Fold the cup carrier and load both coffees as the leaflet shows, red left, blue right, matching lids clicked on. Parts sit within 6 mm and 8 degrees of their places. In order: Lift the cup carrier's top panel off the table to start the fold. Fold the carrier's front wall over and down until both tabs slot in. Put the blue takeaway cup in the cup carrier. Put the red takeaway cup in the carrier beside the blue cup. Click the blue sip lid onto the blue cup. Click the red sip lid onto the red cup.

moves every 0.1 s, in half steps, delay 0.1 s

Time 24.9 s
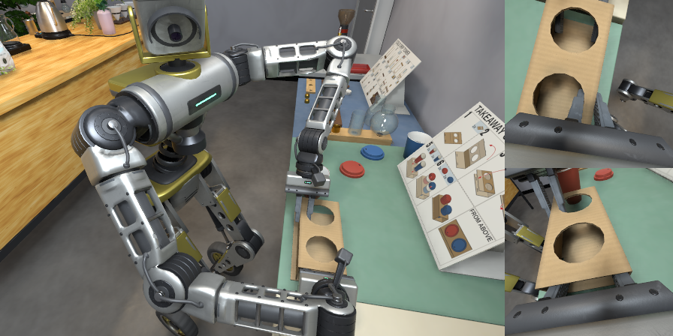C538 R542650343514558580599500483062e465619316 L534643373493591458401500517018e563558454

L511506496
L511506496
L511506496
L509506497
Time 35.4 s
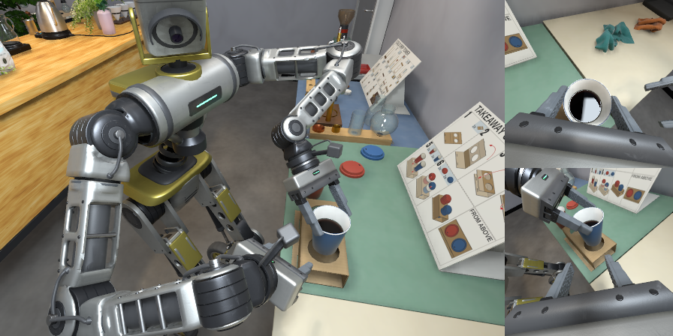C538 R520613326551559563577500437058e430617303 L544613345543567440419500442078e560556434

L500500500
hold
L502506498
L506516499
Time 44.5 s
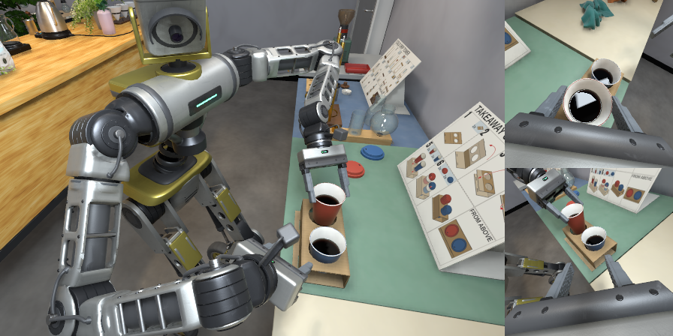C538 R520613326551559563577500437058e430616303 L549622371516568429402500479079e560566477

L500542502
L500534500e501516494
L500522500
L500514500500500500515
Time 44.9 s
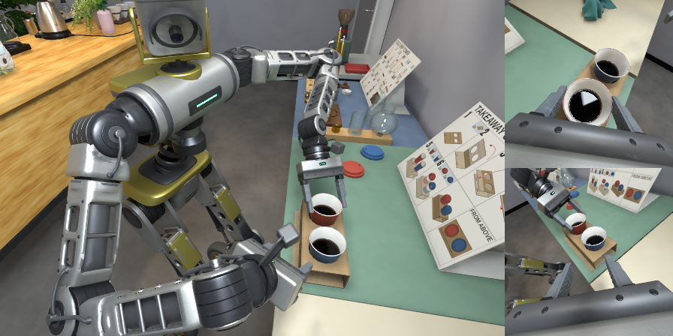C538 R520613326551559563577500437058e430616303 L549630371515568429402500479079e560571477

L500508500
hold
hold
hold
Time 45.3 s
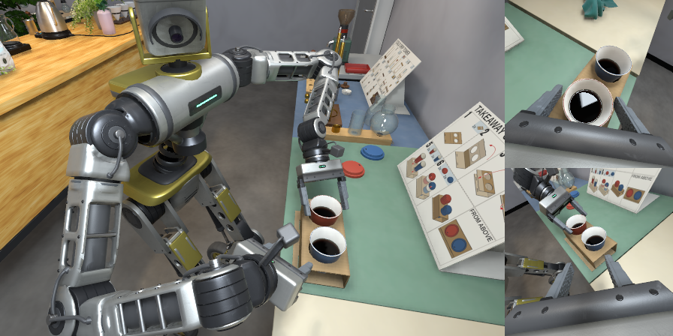C538 R520613326551559563577500437058e430616303 L549632371515568429402499479094e560573476

hold
L500490502
L499480506
L502464514500498500500
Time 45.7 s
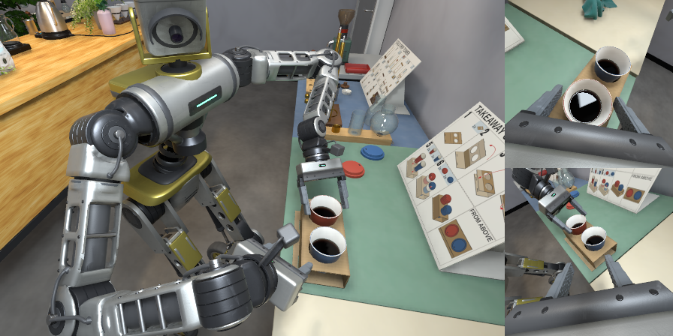C538 R520613326551559563577500437058e430616303 L549630371515568429402500479094e560572476

L508454524500494500500
L525462545500488500500
L542476565500480500494e469482568
L557490584502474500500e458488582
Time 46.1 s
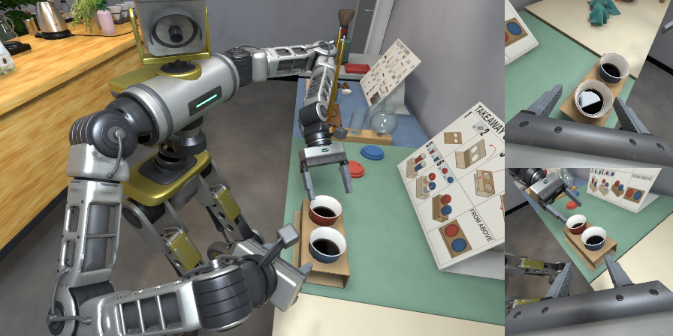C538 R520613326551559563577500437058e430616303 L552622379520568430404500472092e557568484

L564496593502470502500e446498585
L566502596502470502500e440504582
L566500596502470500500e438504573
L566500596502468500500e437504565
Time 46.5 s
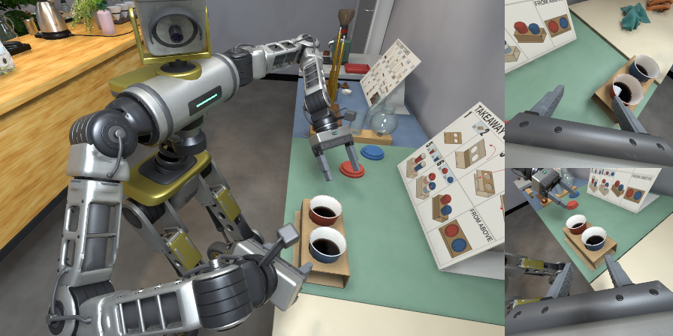C538 R520613326551559563577500437058e430616303 L566622399534569436412499452088e546567502

L566500596502468500500
L566502596502468500500
L565506598502468502500
L563512597502470502500
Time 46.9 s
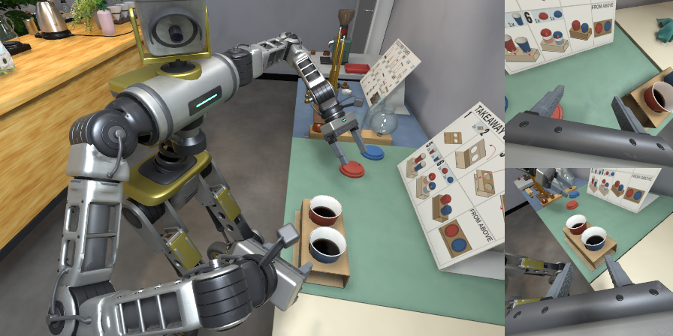C538 R520613326551559563577500437058e430616303 L580622419548570447426499433088e533568514

L564518595502470500500
L562526595502468500500
L562532593502468500500e476506512
L560536593502468500500e483508505
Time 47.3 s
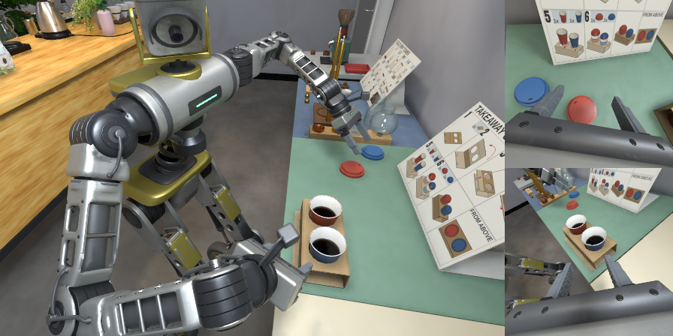C538 R520613326551559563577500437058e430616303 L594626440558571460443499418088e524568520

L560536593502470500500
L556534590500470500500
L552534583502472502500
L539524561502480500500
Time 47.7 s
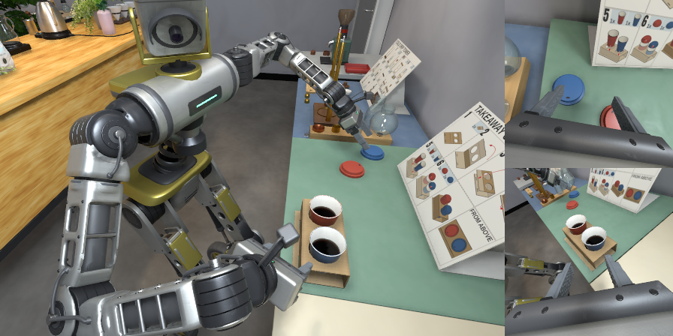C538 R520613326551559563577500437058e430616303 L606634460565572474463499407088e522569521

L524514538500488500500
L511506518500494500500
hold
hold
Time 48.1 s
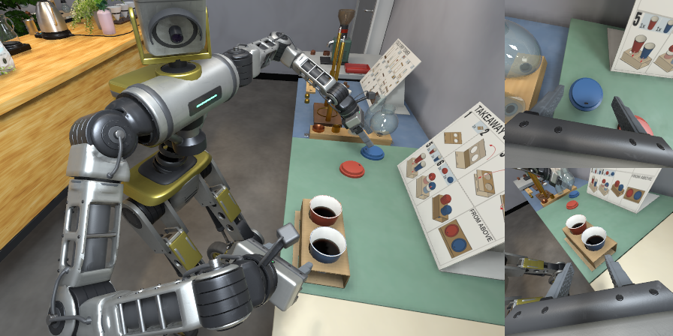C538 R520613326551559563577500437058e430616303 L611637467566572479471500404088e523569520

hold
hold
L504506499
L509514497
L513524496
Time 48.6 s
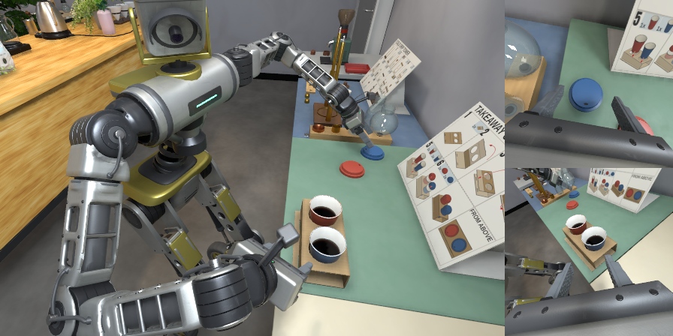C538 R520613326551559563577500437058e430616303 L612638467566572480471500404088e524569520

L519532495
L521536495500498500500
L521536495
L517526495
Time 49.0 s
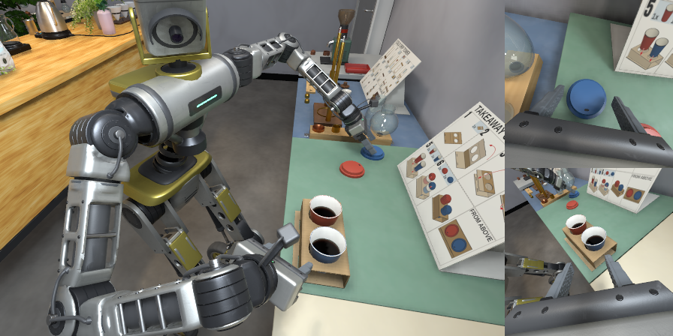C538 R520613326551559563577500437058e430616303 L616645466566572480471500404088e529569516

L509518497
L504508499
hold
L500500500
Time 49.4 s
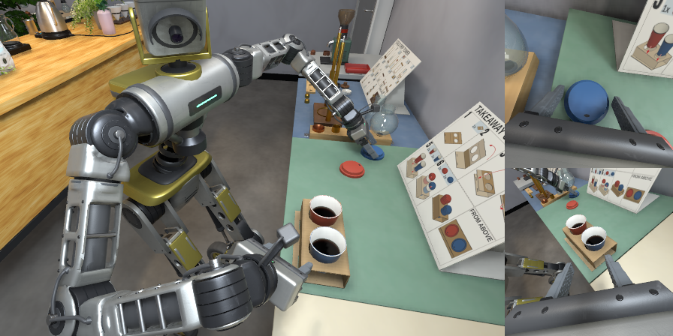C538 R520613326551559563577500437058e430616303 L618648465566572480472500404088e533569514

L500500500500500500480
hold
L500500500
hold
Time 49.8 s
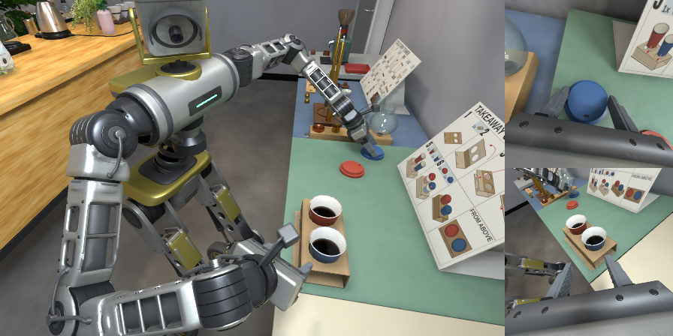C538 R520613326551559563577500437058e430616303 L618648465566572480472500404071e533569514

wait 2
L497490495500502500500
L492478489500504500500
L484460475500508500500
L472448459500512500500
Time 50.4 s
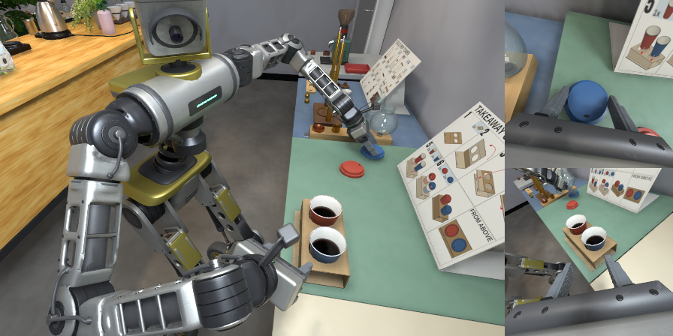C538 R520613326551559563577500437058e430616303 L616645463566572479470500405071e532569514

L460444443500514500500
L451448427500516500500
L443454416500516500500
L437460411500516500500
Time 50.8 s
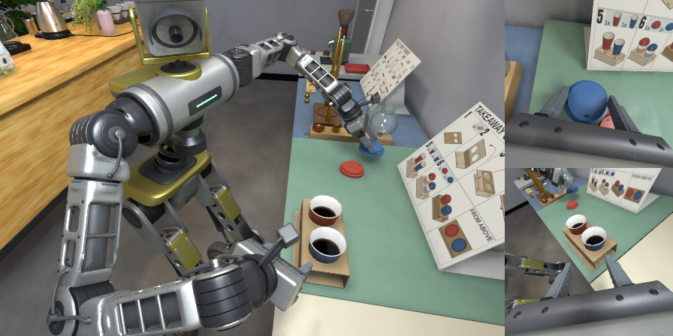C538 R520613326551559563577500437058e430616303 L607633450563572472459500409071e528568517

L438460409500516500500
L438460409500516500500
L438460409500516500500
Re500498500 L436460409500516500500e542486468
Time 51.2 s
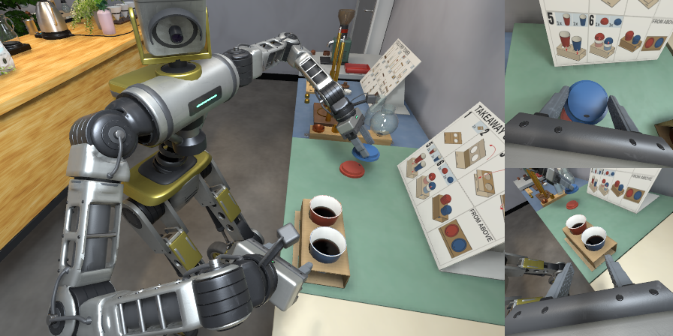C538 R520613326551559563577500437058e430616303 L593624431560572465449500414071e532568515

L436460409500514500500
L438462409500514500500
L436474409500516502500
L436482407500516500500
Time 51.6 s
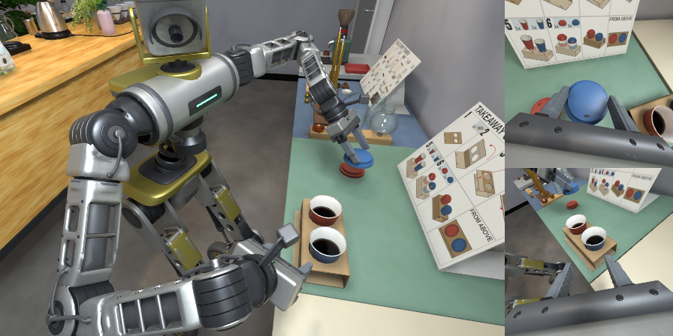C538 R520613326551559563577500437058e430616303 L579616411556572459440501420071e542565506

L434494404500516500500e563480411
L432504404498516500500e559482398
L432508404498516500500
L430508404500516502500
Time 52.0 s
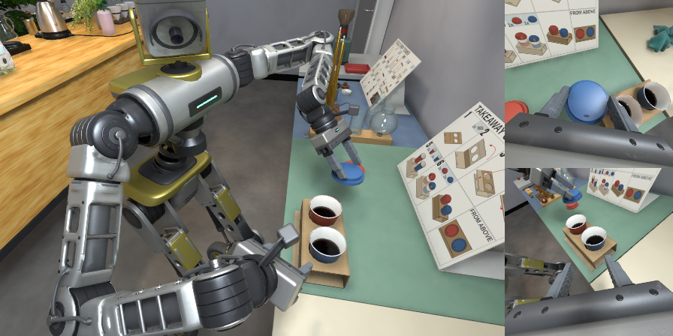C538 R520613326551559563577500437058e431617303 L565615390550572452431500428071e555561488

L432510404500516500500
L432510406500516500500e523504380
L435510411500516500500e514500389
L442508420500514500500e505502404
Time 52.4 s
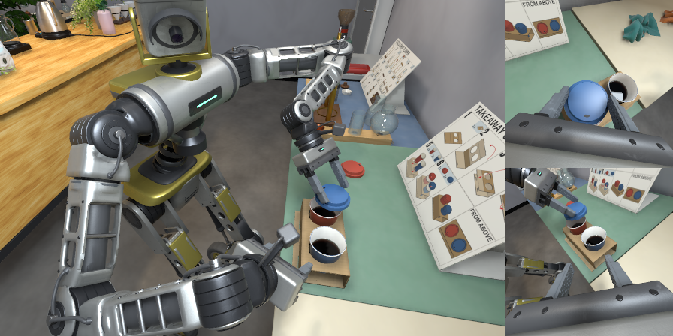C538 R520613326551559563577500437058e430617303 L550617370544572447423500436071e563562462

L459506443500510500500e499508431
L473504465500506500500e498504459
L488500484e497500479
L497500493e501502496
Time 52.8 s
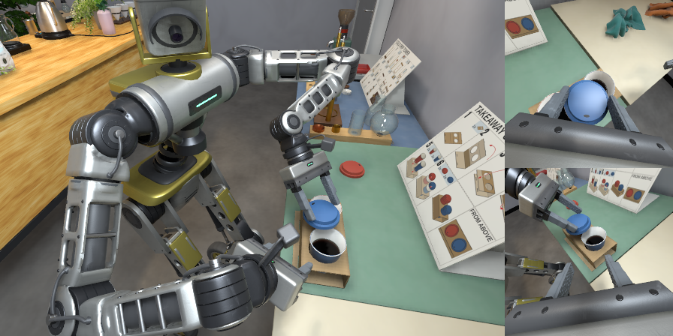C538 R520613326551559563577500437058e430616303 L542619359541572444419500441071e563562446

Le500500500
hold
hold
L501502492
